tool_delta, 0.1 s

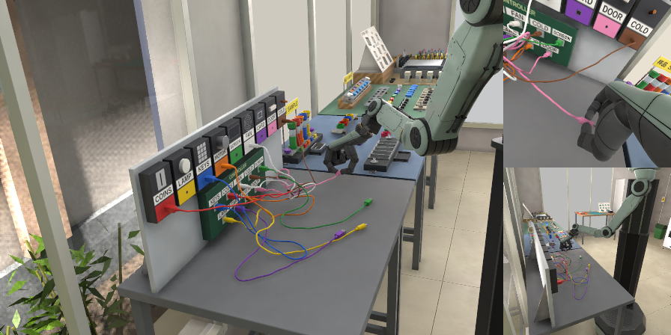R 254 647 1525, -12 98 -17, -81 0 59, 0, tips 23 41 129, 25 66 131, 8 54 76, -13 52 67. Base. Camera 1550, -3 36 93, 100 8 0

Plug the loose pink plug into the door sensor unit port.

R487501508500492500500t500511494i502487492m500500499r500500499 B500500500
